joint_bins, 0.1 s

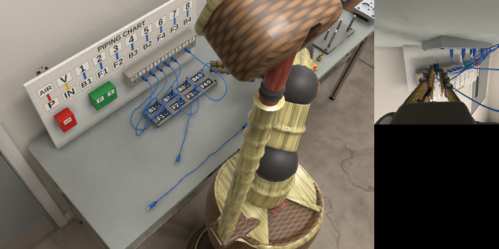R joints 44 35 65 52 84 88 28, 621 -193 93, 64 77 -8, -77 64 0, 12. Torso joints 264. Base. Camera -272 497 1287, 48 -30 -83, -50 -87 2

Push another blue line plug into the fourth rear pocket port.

124 130 128 127 133 127 126 1 128 128 128 128
